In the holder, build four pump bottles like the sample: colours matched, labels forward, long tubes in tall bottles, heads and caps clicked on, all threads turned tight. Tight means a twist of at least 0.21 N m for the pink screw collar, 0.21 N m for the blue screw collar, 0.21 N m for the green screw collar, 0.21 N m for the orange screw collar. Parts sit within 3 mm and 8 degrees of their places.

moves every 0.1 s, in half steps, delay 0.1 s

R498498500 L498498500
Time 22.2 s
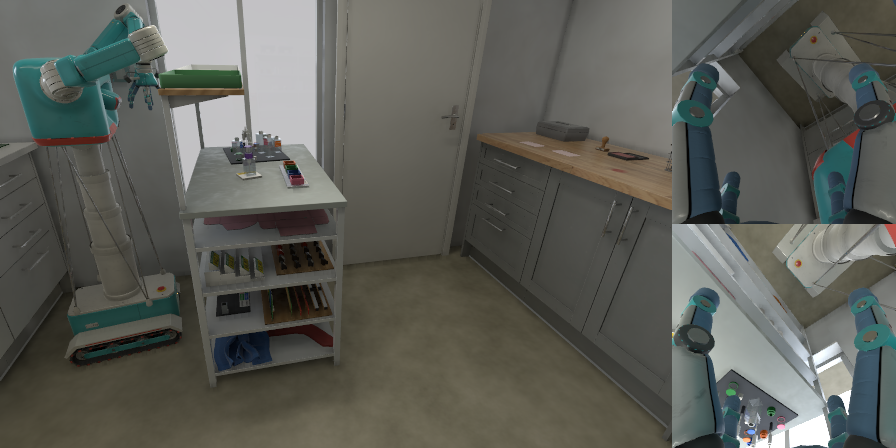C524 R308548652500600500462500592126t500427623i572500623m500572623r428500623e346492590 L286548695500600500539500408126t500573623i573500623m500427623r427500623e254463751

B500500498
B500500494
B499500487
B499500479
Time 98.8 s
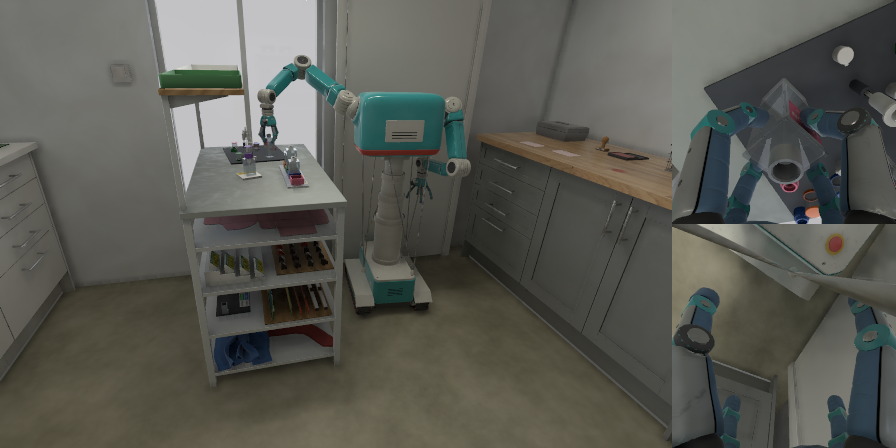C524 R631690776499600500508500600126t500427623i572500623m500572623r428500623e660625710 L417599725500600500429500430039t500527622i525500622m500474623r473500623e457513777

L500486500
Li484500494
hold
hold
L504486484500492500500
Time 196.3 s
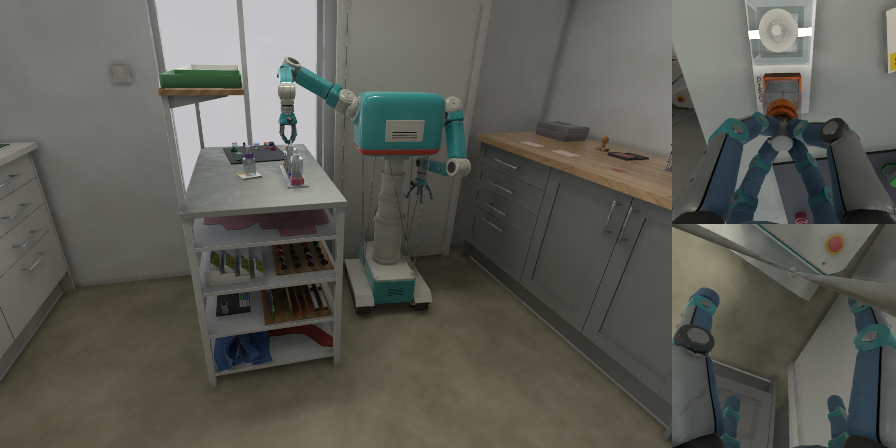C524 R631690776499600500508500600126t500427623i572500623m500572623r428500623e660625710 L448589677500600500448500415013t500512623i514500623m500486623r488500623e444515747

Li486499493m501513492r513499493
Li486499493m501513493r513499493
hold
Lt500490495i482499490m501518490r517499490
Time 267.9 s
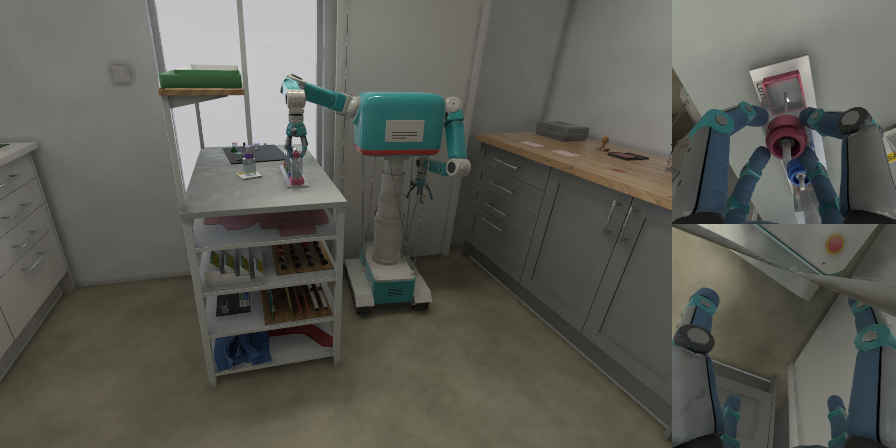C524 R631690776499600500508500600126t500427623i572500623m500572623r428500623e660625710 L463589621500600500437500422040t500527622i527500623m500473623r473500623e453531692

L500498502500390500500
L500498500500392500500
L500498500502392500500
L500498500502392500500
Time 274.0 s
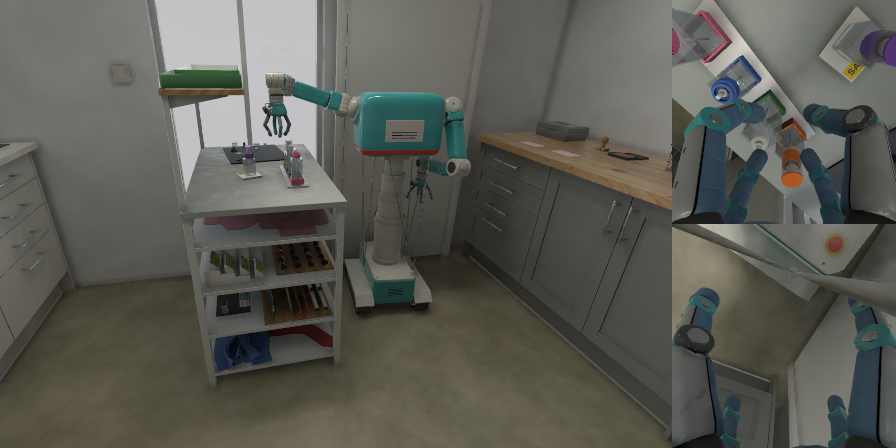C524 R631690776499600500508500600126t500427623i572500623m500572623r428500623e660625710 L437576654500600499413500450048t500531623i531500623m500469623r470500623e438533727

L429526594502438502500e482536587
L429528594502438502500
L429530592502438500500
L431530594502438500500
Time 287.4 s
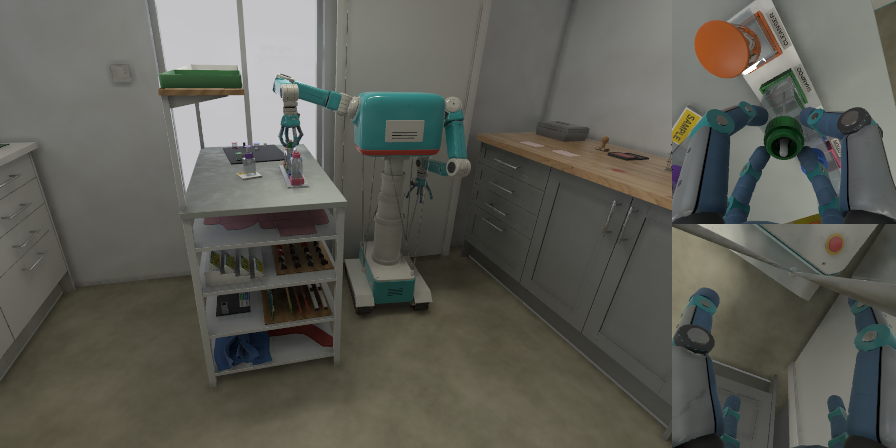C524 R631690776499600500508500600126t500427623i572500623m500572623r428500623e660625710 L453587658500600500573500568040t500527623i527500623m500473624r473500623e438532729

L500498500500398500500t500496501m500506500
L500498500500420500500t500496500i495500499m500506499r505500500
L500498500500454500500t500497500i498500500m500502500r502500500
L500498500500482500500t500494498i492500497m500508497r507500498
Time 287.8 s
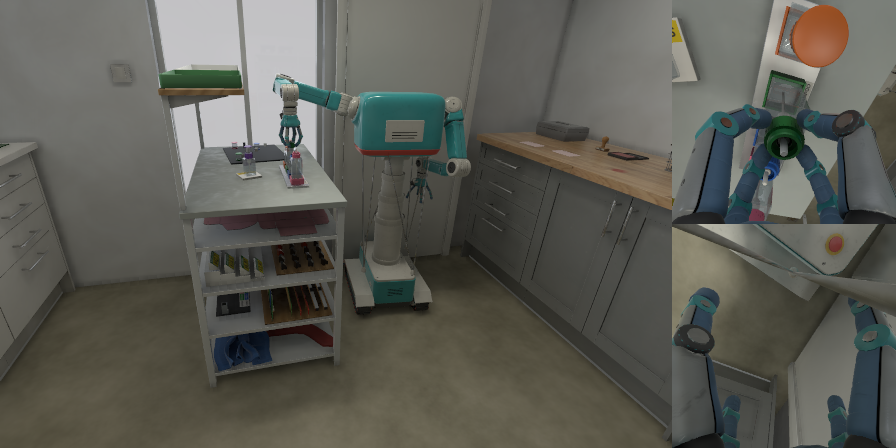C524 R631690776499600500508500600126t500427623i572500623m500572623r428500623e660625710 L453587658500600500519500598032t500523623i523500623m500478623r477500623e437532729

Lt500489495i484500493m500516492r515500493
Lt500487494i482500491m500519490r518500491
L500498500500506500500
L500498500500532500500i482500492r517500492
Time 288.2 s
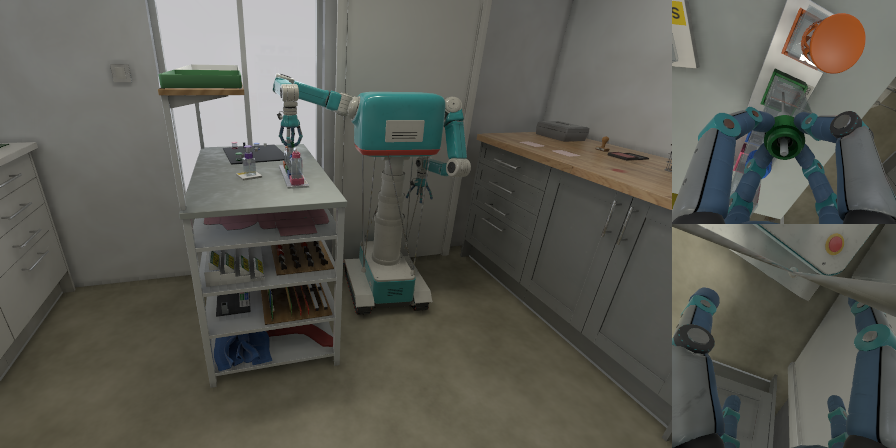C524 R631690776499600500508500600126t500427623i572500623m500572623r428500623e660625710 L453587658500600500511500599027t500520622i520500622m500480622r479500622e437532729

L500498500500564500500t500488494m500519491
L500498500500592500500t500487494i482500491r518500491
L502498500500610500500i481500491r519500491
L502498500500618500500i481500490m500520490
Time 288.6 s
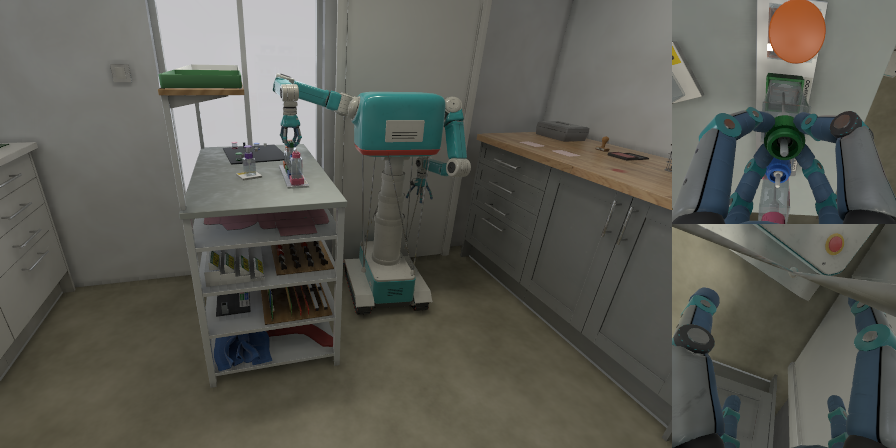C524 R631690776499600500508500600126t500427623i572500623m500572623r428500623e660625710 L453588658500600500551500586026t500520622i520500622m500480622r480500622e438532729

L500498500500618500500i480500490
L500498500500618500500t500486493m500521489r520500490
L500498500500620500500i479500489
L500498500500620500500t500485493m500522489
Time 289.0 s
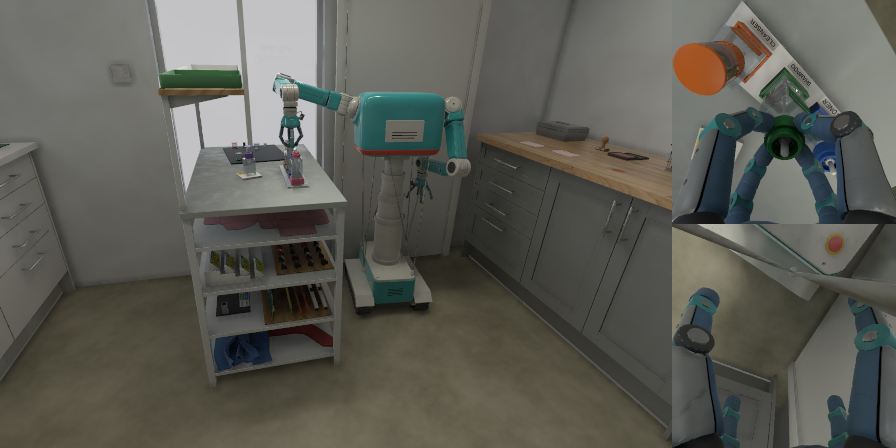C524 R631690776499600500508500600126t500427623i572500623m500572623r428500623e660625710 L453588658500600500599500516026t500520622i520500622m500480622r480500622e438532729

L500498500500620500500m500522488r521500489
L500498500500618500500t500485492i478500488r522500489
L500498500500618500500t500484492m500523488
L500498500500620500500i477500487m500523487r522500488e498506500
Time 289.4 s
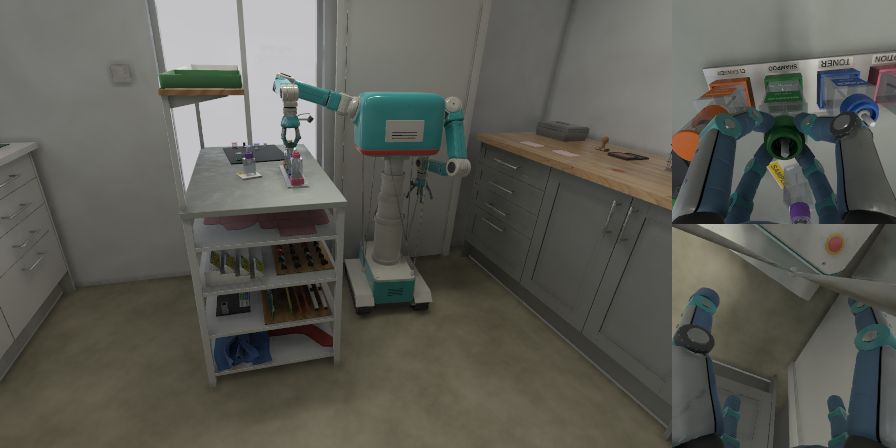C524 R631690776499600500508500600126t500427623i572500623m500572623r428500623e660625710 L453588658500600500567500426026t500520622i520500622m500480622r480500622e438531729

L500498500500620500500m500524487r523500488
L500498500500618500500
L500498502500618500500
L500498500500620500500
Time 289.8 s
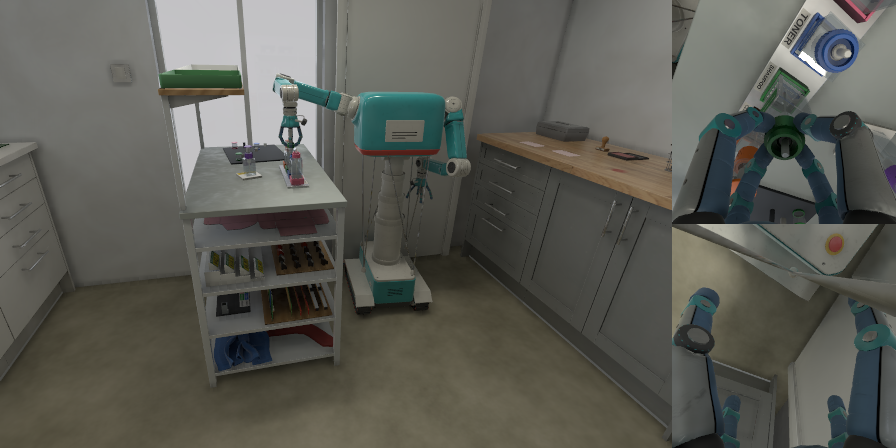C524 R631690776499600500508500600126t500427623i572500623m500572623r428500623e660625710 L453588658501600500496500400026t500520622i519500622m500481622r480500622e438532729

L500498500502620500500
L500500500502620500500
L500500500500620500500
L500498500500618500500
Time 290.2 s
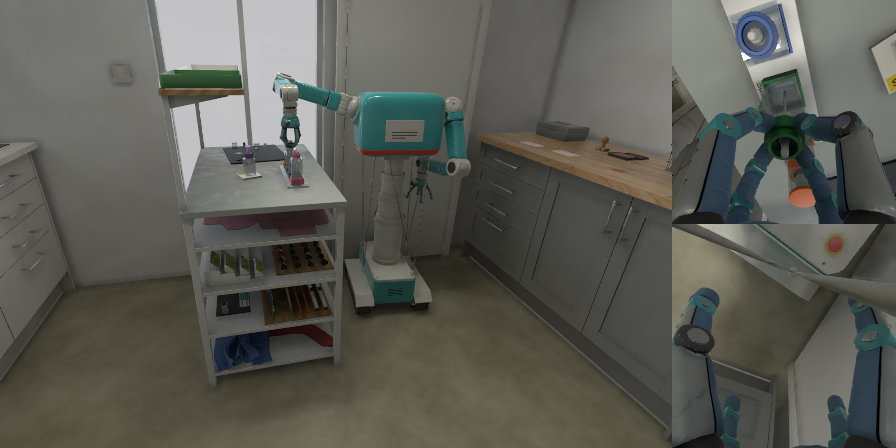C524 R631690776499600500508500600126t500427623i572500623m500572623r428500623e660625710 L453588658501600500420500440026t500520622i519500622m500481622r480500622e438532729

L500498502500618500500
L500498500500620500500
L500498500500616500500
L502498500502602500500
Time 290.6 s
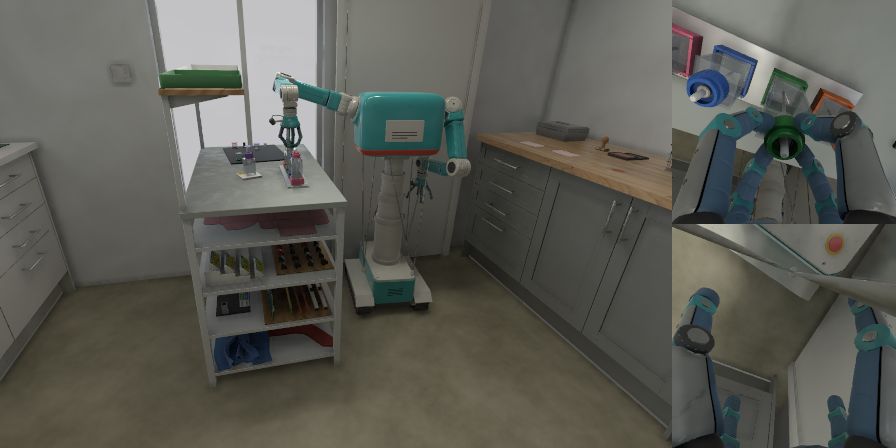C524 R631690776499600500508500600126t500427623i572500623m500572623r428500623e660625710 L453588658500600499403501524026t500520622i519500622m500481622r480500622e438531730

L502498500502582500500t500488494i482500491m500518491r518500491
L500498500500548500500t500496499i494500498m500507498r506500498
L500496500500514500500t500501500i501500500m500499500r499500500
L500496500500472500500t500502500i502500500m500498500r498500500
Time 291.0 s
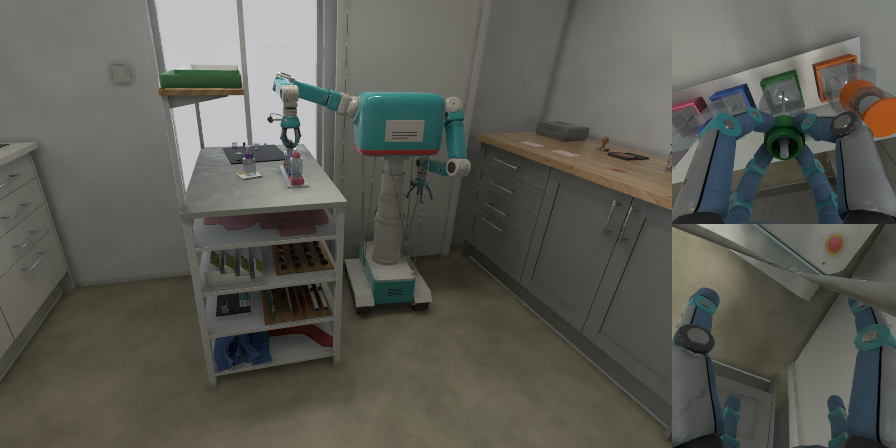C524 R631690776499600500508500600126t500427623i572500623m500572623r428500623e660625710 L453588658500600500433500574028t500521623i520500622m500480623r479500622e438531729

L500498500500434500500t500503500i503500500m500497500r497500500
L500498500500406500500t500503500i503500500m500497500r497500500
L500498500500390500500
L500498500500384500500
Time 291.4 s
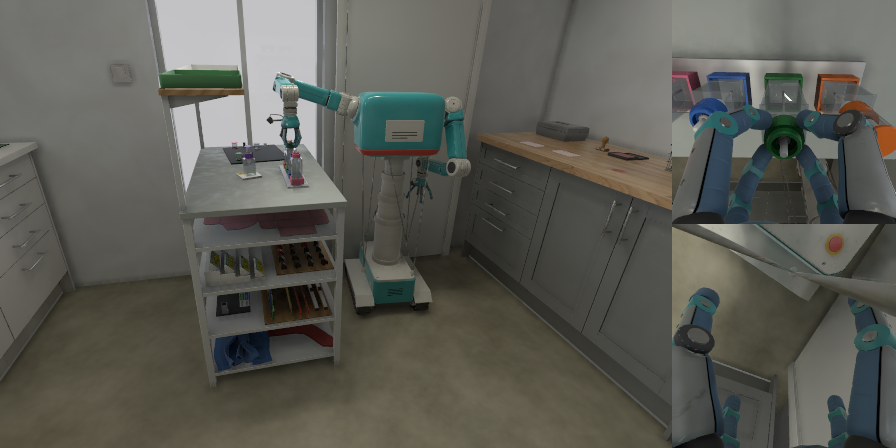C524 R631690776499600500508500600126t500427623i572500623m500572623r428500623e660625710 L453588658500600500408500540034t500524623i523500623m500477623r476500623e438531729

L500498500500382500500t500501500i502500500m500498500r499500500
L500498500500380500500t500501500i502500500m500498500r499500500
L500498500500380500500t500502500i502500500m500498500r498500500
L500498500500382500500e498508500
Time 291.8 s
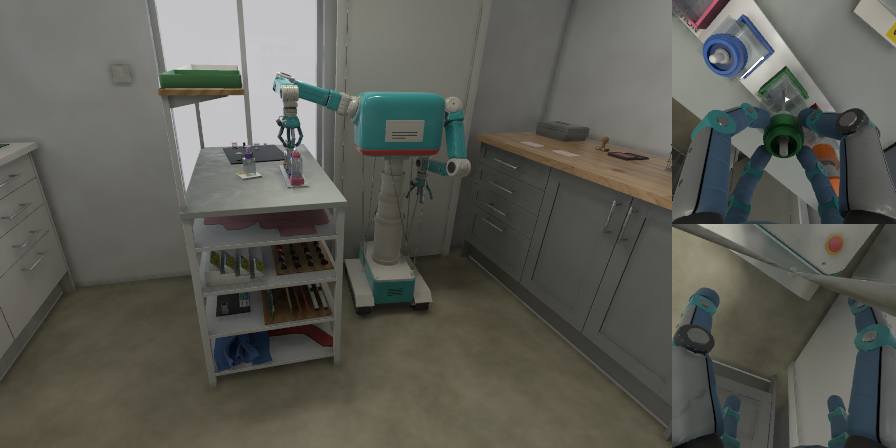C524 R631690776499600500508500600126t500427623i572500623m500572623r428500623e660625710 L453588658500600500410500455037t500526623i525500623m500475623r475500623e438531729

L500498500500382498500m500499500
L500498500500380498500
L500498502500380500500
L500498500500382500500
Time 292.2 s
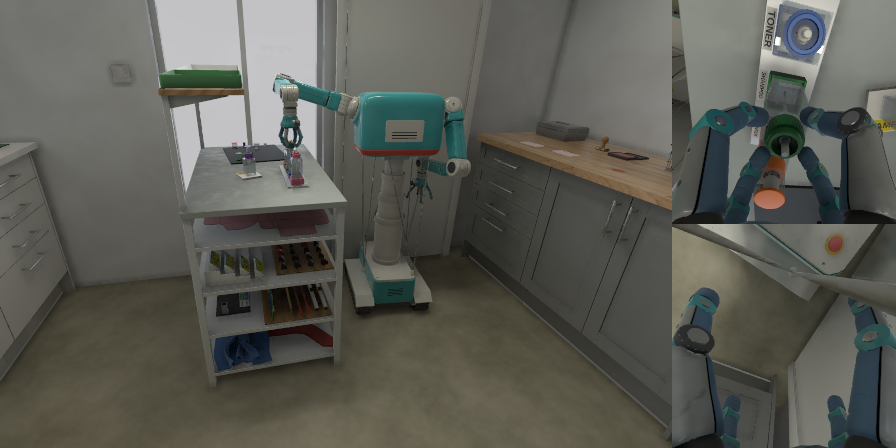C524 R631690776499600500508500600126t500427623i572500623m500572623r428500623e660625710 L453588658501600500478500402040t500527623i526500623m500473623r473500623e438532729

L500498500500382500500
L500498500500380500500
L500498500500380500500
L500498500500382500500
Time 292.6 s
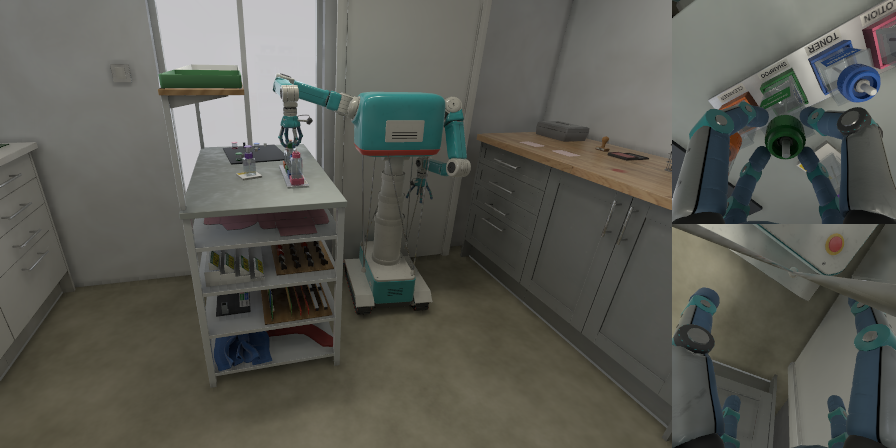C524 R631690776499600500508500600126t500427623i572500623m500572623r428500623e660625710 L453588658500600500561500421040t500527623i526500623m500473623r473500623e438532729

L500498500500382500500
L500498500500380500500
L500498500500380500500
L500498500500382500500
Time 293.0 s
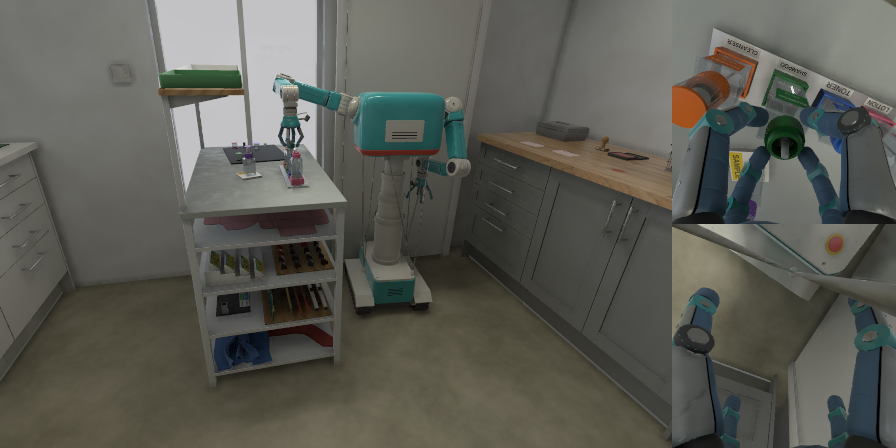C524 R631690776499600500508500600126t500427623i572500623m500572623r428500623e660625710 L453588658500600500600500497040t500527623i526500623m500473623r473500623e438532729

L500498500500382500500
L500498500500380500500
L500498500500384500500t500496500i497500500m500504500r503500500
L500498500500398500500i496500500m500505500r504500500
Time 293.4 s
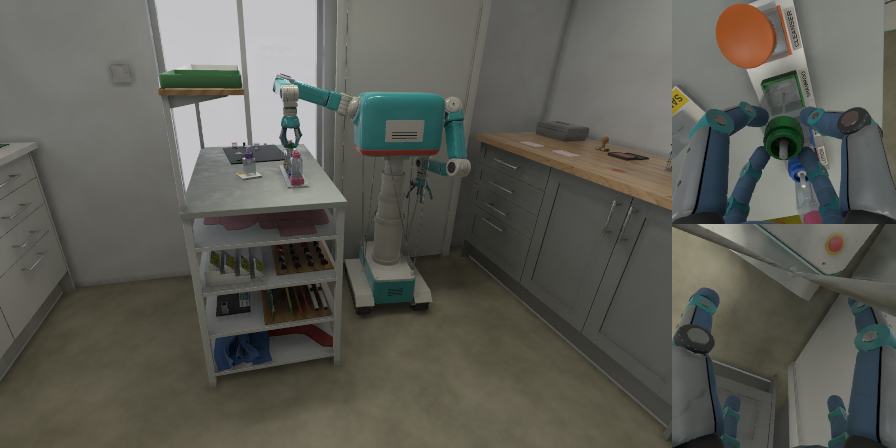C524 R631690776499600500508500600126t500427623i572500623m500572623r428500623e660625710 L453588658500600500565500576040t500527623i526500623m500473623r473500623e438532729

L500498500500418500500t500496500
L500498500500454500500t500496500i496500500m500504500r504500500
L500498500500484500500t500498500i499500500m500501500r502500500
Lt500495498i493500498m500508497r507500498
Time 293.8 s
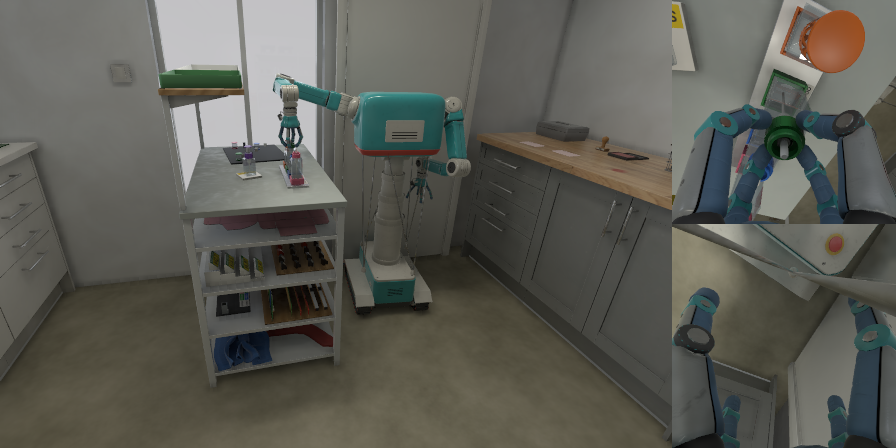C524 R631690776499600500508500600126t500427623i572500623m500572623r428500623e660625710 L453588658500600500512500599031t500522623i523500623m500478623r477500623e438532729

Lt500489495i484500493m500518492r516500493
L500498500500506500500t500483491i476500487m500526486r525500487
L502498500500532500500m500524486r523500487
L502496500500564500500i479500488
